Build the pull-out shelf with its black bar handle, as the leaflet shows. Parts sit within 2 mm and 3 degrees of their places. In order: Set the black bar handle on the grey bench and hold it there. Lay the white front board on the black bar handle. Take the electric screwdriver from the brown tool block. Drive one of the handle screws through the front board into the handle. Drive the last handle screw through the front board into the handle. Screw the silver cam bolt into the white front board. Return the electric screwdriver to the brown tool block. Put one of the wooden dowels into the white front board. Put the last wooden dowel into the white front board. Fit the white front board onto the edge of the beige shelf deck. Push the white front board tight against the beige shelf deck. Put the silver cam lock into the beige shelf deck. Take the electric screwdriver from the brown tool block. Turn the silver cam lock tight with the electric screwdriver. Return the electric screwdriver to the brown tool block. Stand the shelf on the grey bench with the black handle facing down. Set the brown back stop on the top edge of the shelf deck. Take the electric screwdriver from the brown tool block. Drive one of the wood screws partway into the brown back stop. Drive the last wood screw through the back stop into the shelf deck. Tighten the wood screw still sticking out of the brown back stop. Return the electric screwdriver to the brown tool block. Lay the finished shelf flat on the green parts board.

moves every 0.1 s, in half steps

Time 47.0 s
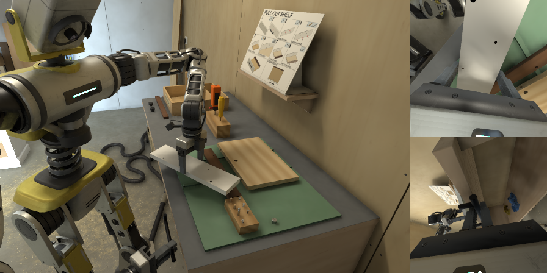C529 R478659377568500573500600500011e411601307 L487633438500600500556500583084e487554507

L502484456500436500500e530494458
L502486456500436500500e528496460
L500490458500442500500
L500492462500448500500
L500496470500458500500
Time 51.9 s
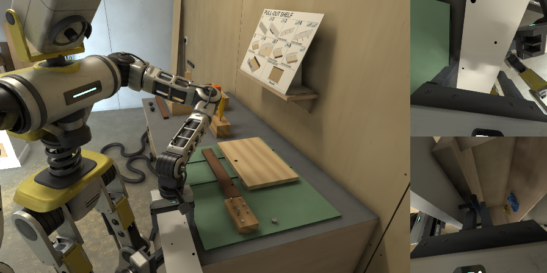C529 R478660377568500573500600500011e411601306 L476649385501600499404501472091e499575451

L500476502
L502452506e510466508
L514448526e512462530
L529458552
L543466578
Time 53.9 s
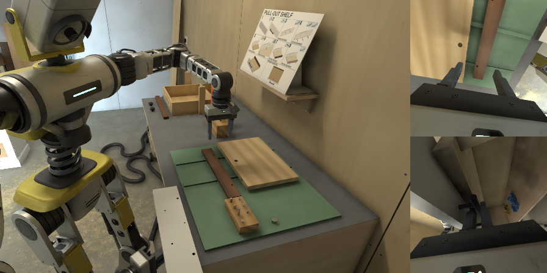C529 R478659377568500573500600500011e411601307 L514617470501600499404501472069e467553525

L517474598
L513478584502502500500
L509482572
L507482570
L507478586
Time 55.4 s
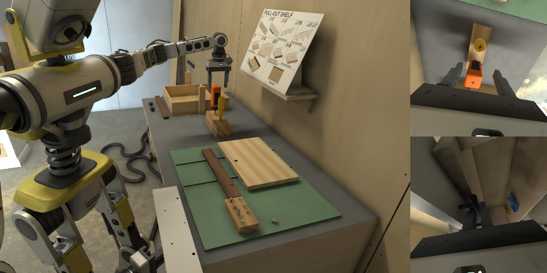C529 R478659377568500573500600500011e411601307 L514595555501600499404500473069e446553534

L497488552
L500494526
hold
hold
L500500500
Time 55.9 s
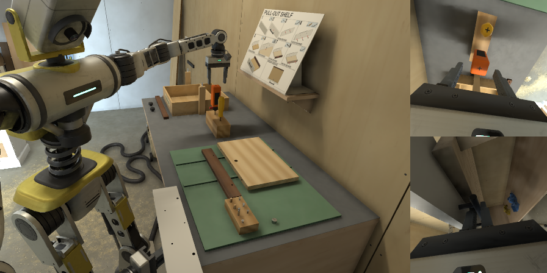C529 R478659377568500573500600500011e411601307 L514593562501600500404501473069e449553533

hold
hold
hold
L498526502500500502495
Re500500500 L496554504e492510502
L496570506e488514500
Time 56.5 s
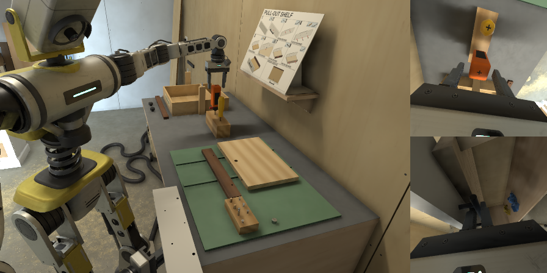C529 R478659377568500573500600500011e411601307 L513601562500600500404500473064e448553533

L496570504
L496562502
L498548502
L500526500
hold
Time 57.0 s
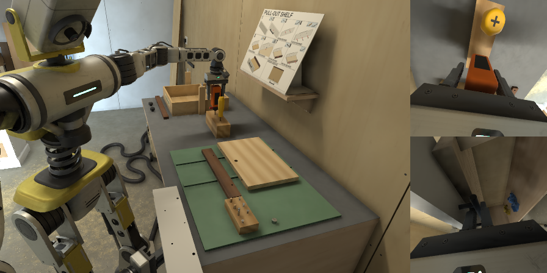C529 R478659377568500573500600500011e411601307 L513614563500600500404500473064e447555534

hold
L500498500500500500460
L500500500500500500460
L500500500500500500460
L498500500500500500490
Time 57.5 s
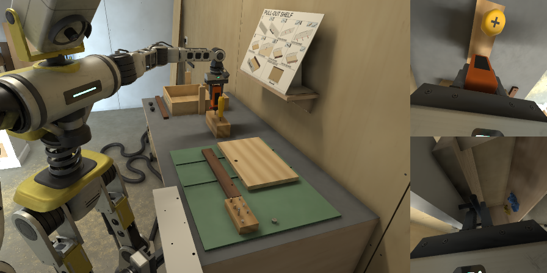C529 R478659377568500573500600500011e411601307 L513613563500600500404500473042e447555534

L498500500500500500490
L498500500500500500490
hold
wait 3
L500470500
L500440500
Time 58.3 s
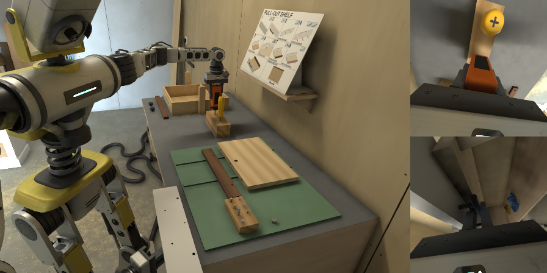C529 R478659377568500573500600500011e411601307 L513611563500600500404500473042e446555534

L500416500
L498404492
L486406464
L473416432
L469434408
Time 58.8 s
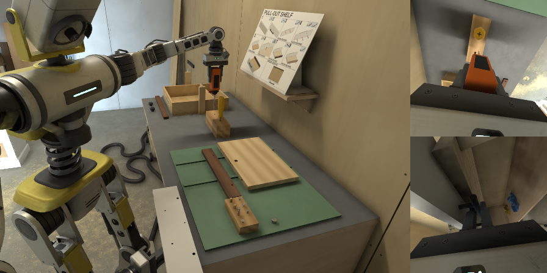C529 R478659377568500573500600500011e411601307 L510588555500600501404500473042e444554534

Re500500500 L473452390e462484506
Re500500500 L481474380e466466504
L487490372e480456500
L493498370e496464498
L493502370e512486498
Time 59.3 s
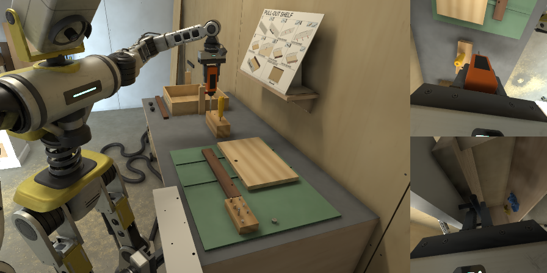C529 R478659377568500573500600500011e411601307 L505581523500600501404501473042e437546535

L493502368e532502496
L493500368
L495500370498498502500
L497500370
L503500370
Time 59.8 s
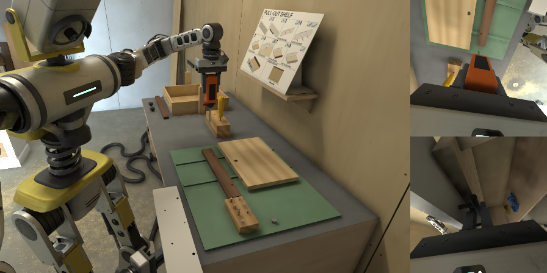C529 R478659377568500573500600500011e411601307 L503581488500600501404500472042e451548532

L509500370
L517500372
Re500500500 L523500374e609518427
L529498376498498500500e601508417
Re500500500 L533498378e587488411
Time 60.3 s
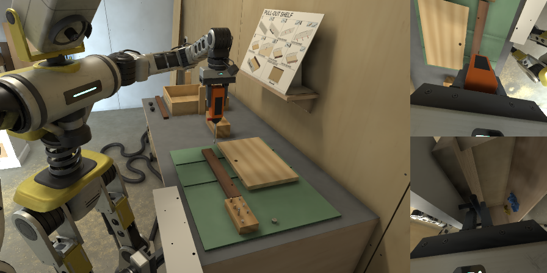C529 R478659377568500573500600500011e411601307 L509581454500600501404500471042e481554514

Re502500500 L533500378e573466411
L535498378e561450407
L535496378e553460401
L535498380
L539508382
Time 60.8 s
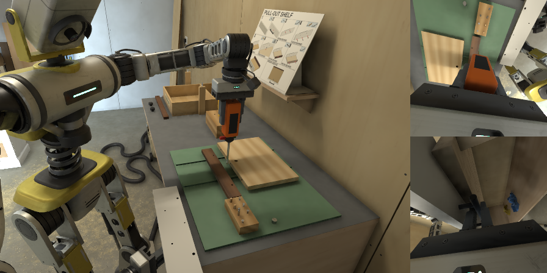C529 R478659377568500573500600500011e411601307 L517581423499600501404500471042e499545486

L543520386
L547538401
L547552421
L541548446
L530534466
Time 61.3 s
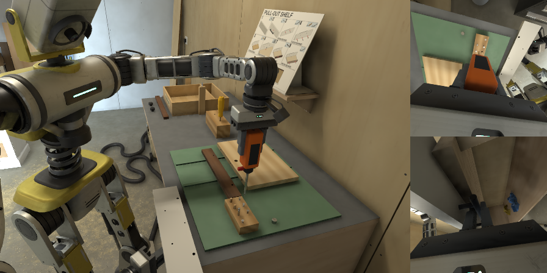C529 R478659377568500573500600500011e411601307 L529591395499600501404499471042e503549461

L516516484
hold
L502500502
hold
hold
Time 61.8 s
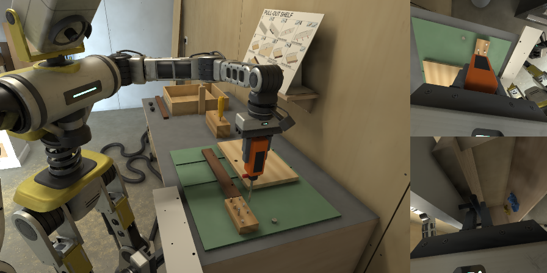C529 R478659377568500573500600500011e411601307 L531594393500600500404500471042e503550458

hold
hold
L498518502
L498536504e500514510
L500536504e500512508
L500522502500498500500e500508504
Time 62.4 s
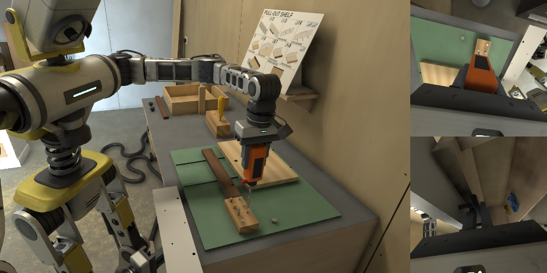C529 R478659377568500573500600500011e411600307 L531600394500600500404500471042e503552460

L498512500e500506502
L500506500e500502502
L500504502
L500506502
hold
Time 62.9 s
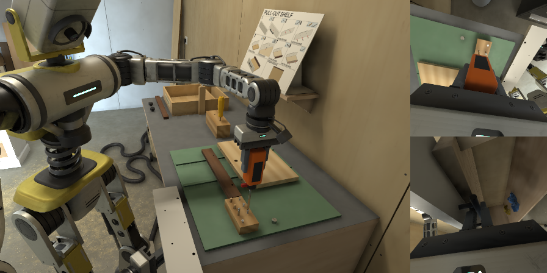C529 R478659377568500573500600500011e411601307 L531602394500600500404500471042e503553460

hold
hold
hold
hold
L500484500
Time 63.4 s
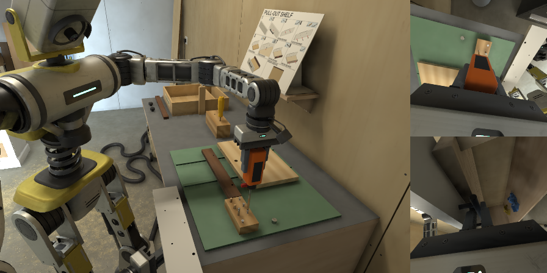C529 R478659377568500573500600500011e411601307 L531602394500600500404500471042e503553460

L498468498
L496456490
L488458480
L470466462
L449474445
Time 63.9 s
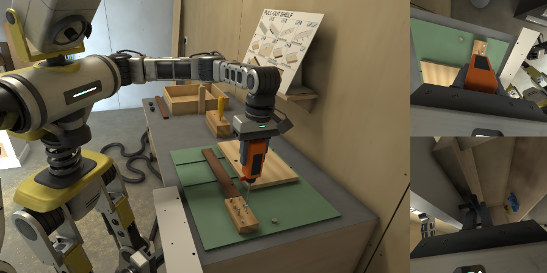C529 R478659377568500573500600500011e411601307 L528594389500600500404500470042e503549456

L427486435
L411494433e493494452
L401498439e492492460
L395496449
L392498463
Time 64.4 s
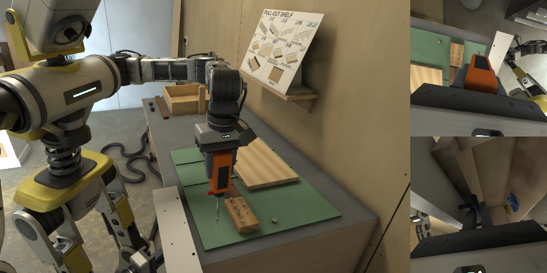C529 R478660377568500573500600500011e411601307 L507592374500600500404500470042e501548444

L390498473
L398510485
L412520493
L438526501
L462526506
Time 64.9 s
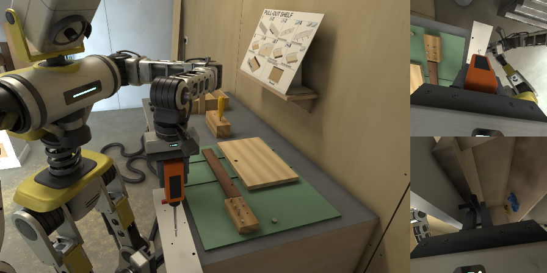C529 R478659377568500573500600500011e411601307 L479596369500600500404500471042e499550437

L482516504
L496504502
hold
hold
hold
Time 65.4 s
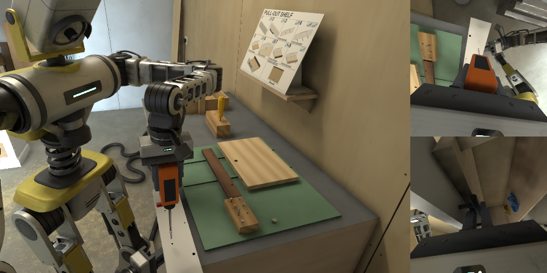C529 R478659377568500573500600500011e411601307 L477598369500600500404500471042e499552437

hold
hold
L500500500
L500504500e500498500
L500508502e500498500
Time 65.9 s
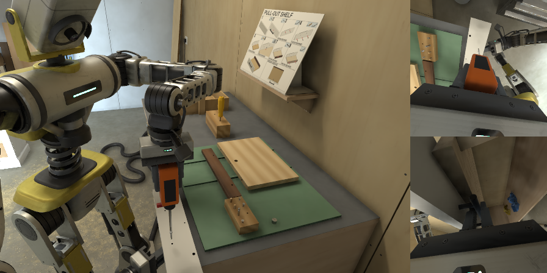C529 R478659377568500573500600500011e411601307 L477599369500600500404500471042e499552437

L500510502e502502506
L500510500e500502500
L500510500
L500508500
L500508500
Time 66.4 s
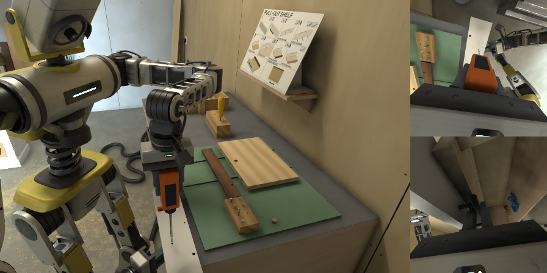C529 R478659377568500573500600500011e411601307 L477602369500600500404500471042e499553438

L500508500
L498510500
L498510500
L500510500
L500510500
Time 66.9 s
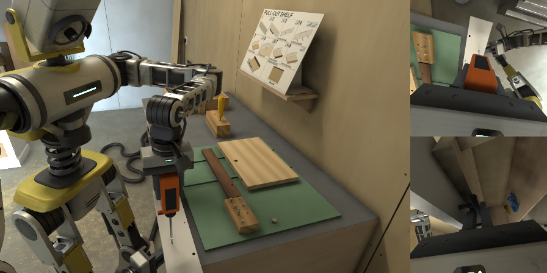C529 R478659377568500573500600500011e411601307 L477606369500600500404500471042e499554438

L500508502
L500508502
L498508500
L498508500
L500504500
